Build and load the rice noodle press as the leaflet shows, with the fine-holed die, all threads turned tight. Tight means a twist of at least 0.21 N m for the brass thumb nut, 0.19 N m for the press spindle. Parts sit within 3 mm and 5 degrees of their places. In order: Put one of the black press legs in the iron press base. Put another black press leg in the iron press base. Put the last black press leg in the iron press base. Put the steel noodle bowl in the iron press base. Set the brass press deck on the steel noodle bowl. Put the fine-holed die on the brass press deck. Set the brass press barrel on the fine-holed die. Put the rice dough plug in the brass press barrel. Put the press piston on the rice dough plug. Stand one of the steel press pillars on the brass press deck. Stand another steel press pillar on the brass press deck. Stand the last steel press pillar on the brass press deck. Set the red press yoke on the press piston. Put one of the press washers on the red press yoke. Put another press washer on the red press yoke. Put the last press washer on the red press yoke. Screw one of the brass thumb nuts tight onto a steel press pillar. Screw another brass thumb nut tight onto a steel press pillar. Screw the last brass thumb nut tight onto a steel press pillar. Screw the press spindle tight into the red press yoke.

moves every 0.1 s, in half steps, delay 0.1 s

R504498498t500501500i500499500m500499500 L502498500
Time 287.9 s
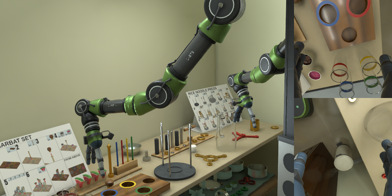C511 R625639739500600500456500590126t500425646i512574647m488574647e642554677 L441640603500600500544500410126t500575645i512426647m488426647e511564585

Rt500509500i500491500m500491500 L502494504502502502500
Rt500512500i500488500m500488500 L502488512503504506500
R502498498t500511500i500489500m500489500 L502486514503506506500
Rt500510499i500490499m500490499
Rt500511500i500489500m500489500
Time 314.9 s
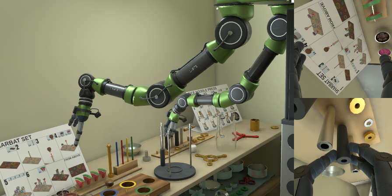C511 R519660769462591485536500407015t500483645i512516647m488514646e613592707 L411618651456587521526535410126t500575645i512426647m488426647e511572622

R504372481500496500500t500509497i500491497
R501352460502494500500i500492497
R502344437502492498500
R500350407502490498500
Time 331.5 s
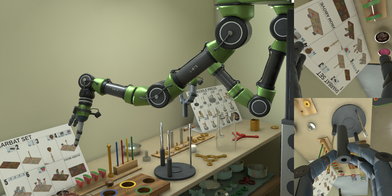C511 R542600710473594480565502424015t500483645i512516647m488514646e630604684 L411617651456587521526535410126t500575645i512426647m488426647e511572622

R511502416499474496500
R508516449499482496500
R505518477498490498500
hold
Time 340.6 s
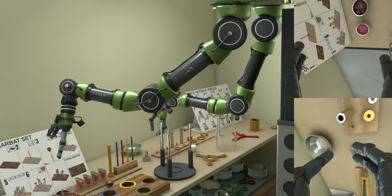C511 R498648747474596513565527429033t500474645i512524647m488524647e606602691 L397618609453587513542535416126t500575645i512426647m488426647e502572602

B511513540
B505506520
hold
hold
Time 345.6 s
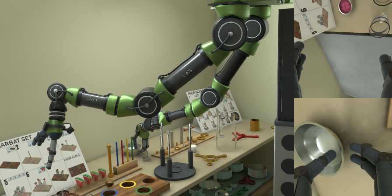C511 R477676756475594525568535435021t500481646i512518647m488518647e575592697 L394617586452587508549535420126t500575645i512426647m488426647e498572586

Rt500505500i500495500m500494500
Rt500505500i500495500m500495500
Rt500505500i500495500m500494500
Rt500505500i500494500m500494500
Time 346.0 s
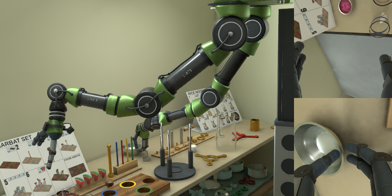C511 R477676756475594525568535435009t500487646i512513647m488512647e575593697 L394617586452587508549535420126t500575645i512426647m488426647e498572586

Rt500499500i500494500m500494500
Rt500498500i500494500m500494500
Rt500505498i500497498m500496498
Rt500517493i500491495m500490495
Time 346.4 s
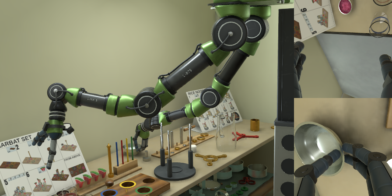C511 R477676756475594525568535435002t500487646i512506647m488506647e575593697 L394617586452587508549535420126t500575645i512426647m488426647e498572586

Rt500525487i500485491m500484491
Rt500524486i500482490m500481489
Ri500481490
Rt500523487
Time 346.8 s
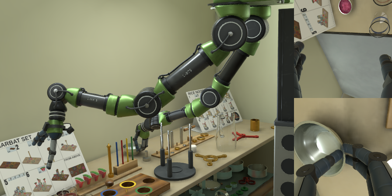C511 R477676756475594525568535435000t500492644i512506646m488506646e575593697 L394617586452587508549535420126t500575645i512426647m488426647e498572586

hold
hold
R502488502
R502478502
R504462501
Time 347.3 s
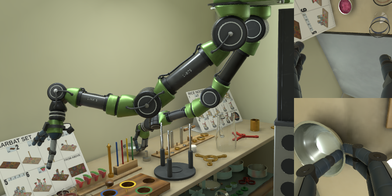C511 R477675756475594525568535435000t500492644i512506646m488506646e575593697 L394617586452587508549535420126t500575645i512426647m488426647e498572586

R504446499
R506424497
R507402493
R514378484500502500500
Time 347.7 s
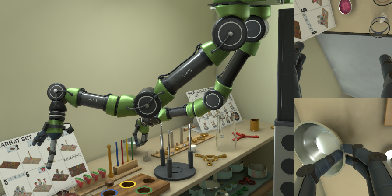C511 R477666756475594525567535435000t500492644i512506646m488506646e578595696 L394617586452587508549535420126t500575645i512426647m488426647e498572586

R521360473
R533352455500504500500
R545352440500504500500
R558362420500506500500
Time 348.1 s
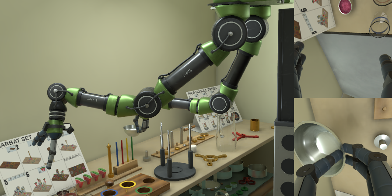C511 R481644751475593525566536434000t500492644i512506646m488505646e585599691 L394617586452587508549535420126t500575645i512426647m488426647e498572586

R569374407500506500500
R579390393500506500500
R586402384500508500500
R591416375500508500500
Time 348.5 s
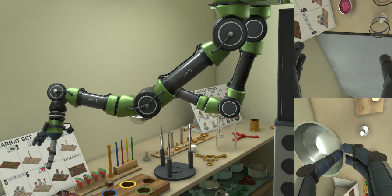C511 R491624736475593526564536433000t500492644i512506646m488506646e594603685 L394617586452587508549535420126t500575645i512426647m488426647e498572586

R595426373500508500500
R596438369498508500500
R598446366498508498500
R598452365498510498500
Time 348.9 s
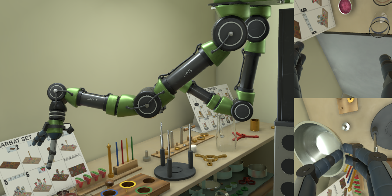C511 R506612715476593527561536430000t500492644i512506646m488505646e606606678 L394617586452587508549535421126t500575645i512426647m488426647e498572586

R598456365500510498500
R598464366500510500500
R594476371500510500500
R583498389
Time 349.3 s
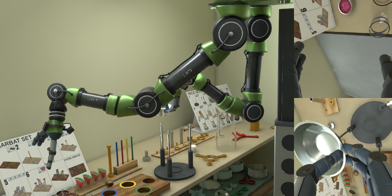C511 R522605693477593528558536427000t500492644i512506646m488505646e615607675 L394617586452587508549535420126t500575645i512426647m488426647e498572586

R565518411498508498500
R543534444
R523540473
R511530491500502500500
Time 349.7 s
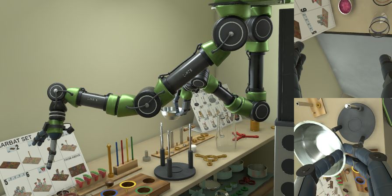C511 R532608679479593529556536425000t500492644i512506646m488505646e621607677 L394617586452587508549535421126t500575645i512426647m488426647e498572586

hold
hold
hold
R502500500
hold
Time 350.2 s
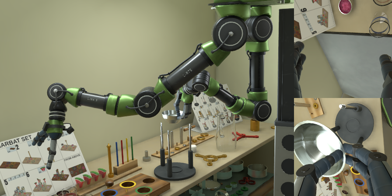C511 R532611678479593529555536425000t500492644i512506646m488505646e624607678 L394617586452587508549535420126t500575645i512426647m488426647e498572586

R502508502
R501522504498500498500
R501544504498500496500
R499564506495500495500
R499580504495500495500
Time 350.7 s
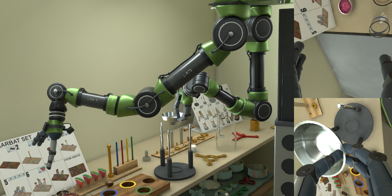C511 R532614678480594528556535424000t500492644i512506646m488505646e625607678 L394618586452587508549535420126t500575645i512426647m488426647e498572586

R501588504
R500590502
R502592502500500500500
R504592499
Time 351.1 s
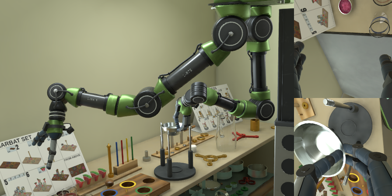C511 R531627679482595526556532424000t500492644i512506646m488506646e629606679 L394617586452587508549535420126t500575645i512426647m488426647e498572586

R504594499
R504594499
R504594501
R502592502
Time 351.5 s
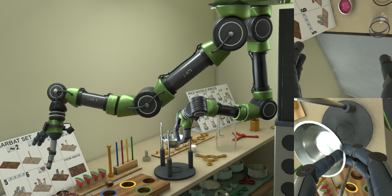C511 R531643679483595527556532424000t500492644i512506646m488505646e632606680 L394617586452587508549535420126t500575645i512426647m488426647e498572586

R502592502
R502590500
R504588499
R504576499
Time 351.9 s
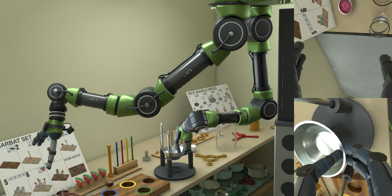C511 R531658679483595527556532424000t500492644i512506646m488505646e632606681 L394617586452587508549535420126t500575645i512426647m488426647e498572586

R504560499
R502542500
R502530500
R502518502
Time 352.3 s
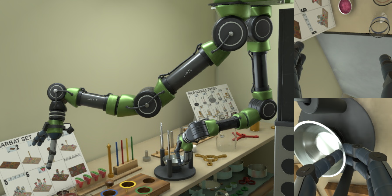C511 R531670679482595526556532424000t500492644i512506646m488505646e631606680 L394617586452587508549535420126t500575645i512426647m488426647e498572586

hold
hold
hold
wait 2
R502500500
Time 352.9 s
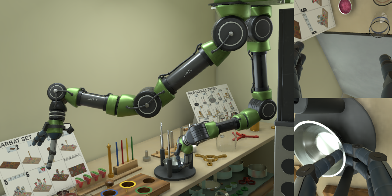C511 R531672679482595526556532424000t500492644i512506646m488505646e631606680 L394617586452587508549535420126t500575645i512426647m488426647e498572586

R502502500
hold
hold
hold
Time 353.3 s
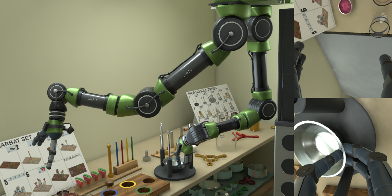C511 R531672679482595526556532424000t500492644i512506646m488505646e630606680 L394617586452587508549535420126t500575645i512426647m488426647e498572586

Rt500512495i500490496m500490496
Rt500499500i500499500m500499500
Rt500498500i500501500m500501500
Rt500498500i500503500m500503500
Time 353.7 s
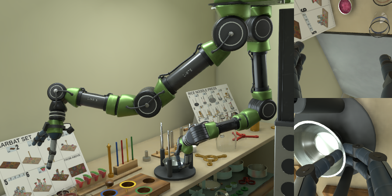C511 R531672679482595526556532424000t500490645i512506646m488506646e630606680 L394617586452587508549535420126t500575645i512426647m488426647e498572586

Rt500497500i500504500m500504500
Rt500492500i500510500m500511500
Rt500482500i500517500m500518500
Rt500477500i500524500m500524500
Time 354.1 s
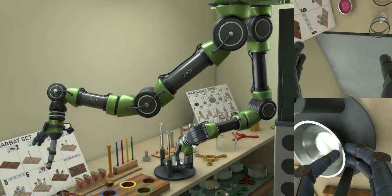C511 R531673679482595526556532424012t500484645i512513646m488513646e630606680 L394618586452587508549535420126t500575645i512426647m488426647e497572586

Rt500474500i500527500m500526500
Rt500483500i500520500m500519500
Rt500491500i500511500
hold
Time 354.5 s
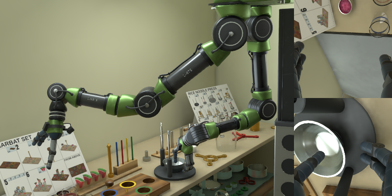C511 R531672679482595526556532424065t500458645i512540646m488540647e630606680 L394617586452587508549535420126t500575645i512426647m488426647e498572586

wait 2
R504492499
R505478495
R511456489500502500500
R516432482498504500500
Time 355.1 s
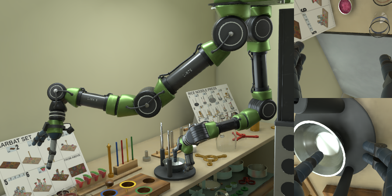C511 R532671679482595526556532424068t500457645i512542646m488542646e631606680 L394618586452587508549535420126t500575645i512426647m488426647e498572586

R533410478496512501500
R559392476494526501500
R593394488490546501500
R626412508484566502500
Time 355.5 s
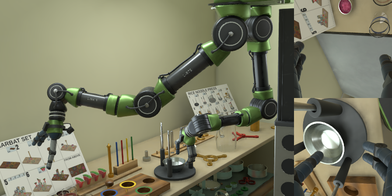C511 R536659675483595526552531420068t500457645i512542646m488542646e633606682 L394618586452587508549535420126t500575645i512426647m488426647e498572586

R642444540480580503500
R642478573480588501500
R627502595480586501500
R602518606482580500500
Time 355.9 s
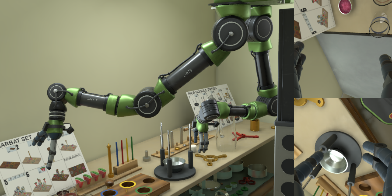C511 R556647679491597521516523404068t500457645i512542646m488542646e643603687 L394618586452587508549535421126t500575645i512426647m488426647e498572586

R578524607484572502500
R558526606486564502500
R543526603488558502500
R533528603490554499500
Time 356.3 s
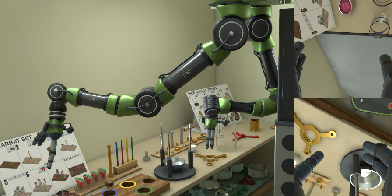C511 R571651696497599513475512404068t500457645i512542646m488542646e654600679 L394617586452587508549535420126t500575645i512426647m488426647e497572586

R524530608490552501500
R516532613490554501500
R511534614490554501500
R504538608490554501500
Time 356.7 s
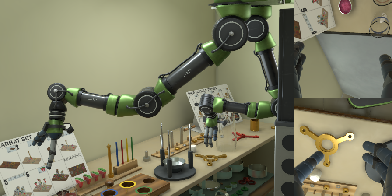C511 R575655713500600506447505415068t500457645i512542646m488542646e648602667 L394617586452587508549535421126t500575645i512426647m488426647e497572586

R501542589490546501500
R499544559494534501500
R500538530496520501500
R502524512500510500500
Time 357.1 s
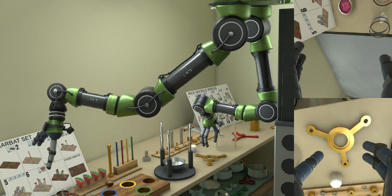C511 R575662727500600500427500432068t500457645i512542646m488542646e634605666 L394618586452587508549535420126t500575645i512426647m488426647e497572586

R502510504
hold
hold
hold
